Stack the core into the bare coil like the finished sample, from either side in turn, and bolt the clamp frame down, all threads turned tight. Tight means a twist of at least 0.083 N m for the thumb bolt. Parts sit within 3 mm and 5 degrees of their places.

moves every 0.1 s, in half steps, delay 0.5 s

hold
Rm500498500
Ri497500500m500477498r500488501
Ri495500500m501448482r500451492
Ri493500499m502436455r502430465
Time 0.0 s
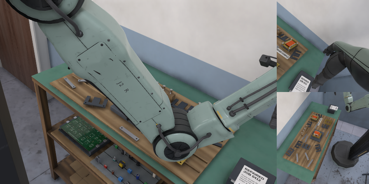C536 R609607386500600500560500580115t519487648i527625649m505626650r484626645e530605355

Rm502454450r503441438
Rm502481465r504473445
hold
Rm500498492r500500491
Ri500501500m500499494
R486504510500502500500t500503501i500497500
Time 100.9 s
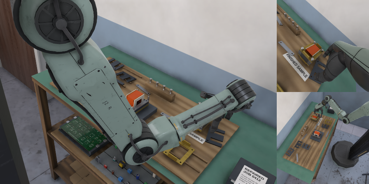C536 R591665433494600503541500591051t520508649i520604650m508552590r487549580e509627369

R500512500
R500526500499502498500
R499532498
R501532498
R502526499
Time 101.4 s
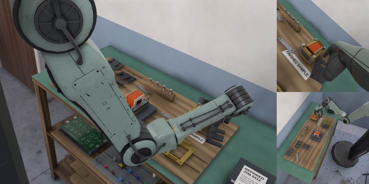C536 R591669433495600502541500591051t520508649i520604650m508552590r487549580e508628368

R500518500
R498510501
R498508499
hold
hold
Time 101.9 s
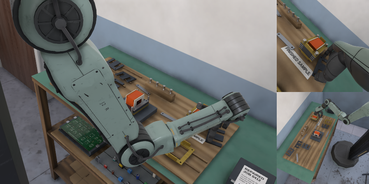C536 R591676433496600502542500591051t520508649i520604650m508552590r487549580e507628368

Rt500504500i500496500
Rt500505500i500495500
Ri500495500
Rt500505500i500494500
Rt500505500
Rt500505500i500499500
Rt500505500
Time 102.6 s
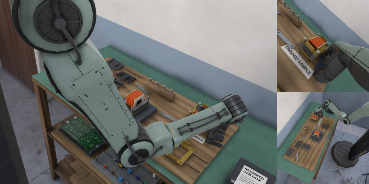C536 R591677433496600502542500591051t520508649i520604650m508552590r487549580e507628368

Rt500506500
hold
Rt500506500i500494500
Rt501517499i502483499m500500497r500500497
R500508500t502527497i503473497m500500496r500500496
Rt502531496i503470496
Ri503470496m500500496r500500497
Rm500500496r500500497
Rm500500496r500500497
Rm500500496r500500497
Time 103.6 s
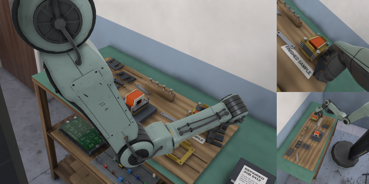C536 R591677433496600502542500591046t519512649i519601650m508552589r487549579e507628368

R498508501m500500496r500501497
R498506501
R498500501m500501497r500501497
R498494501
R498478501m500501498r499501497
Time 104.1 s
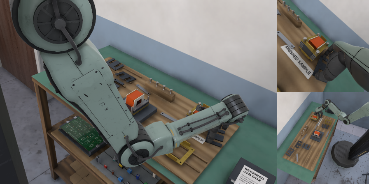C536 R591677433496600502542500591046t520512649i520601650m508553582r487549574e507628368

R499458498
R498438501500502500500
R493418504
R477416513
R451434524501504502500
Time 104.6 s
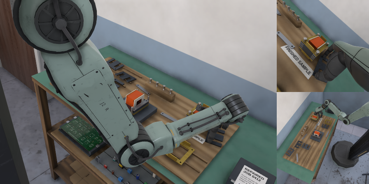C536 R591677433496600502542500591046t520512649i520601650m508553577r487550569e507628368

R425458537501506502500
R406478544499506502500
R397488549499508502500
R395492549501508502500
R397492549503508503500
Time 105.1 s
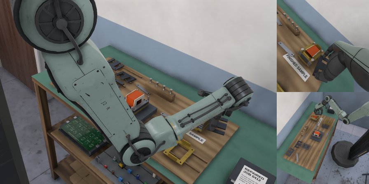C536 R589659434496600502543499590046t520512649i520601650m508554576r486551567e507628369

R397492547503508503500
R397492547501508502500
R397492549501508502500
R397494549501508504500
R397496547501508504500
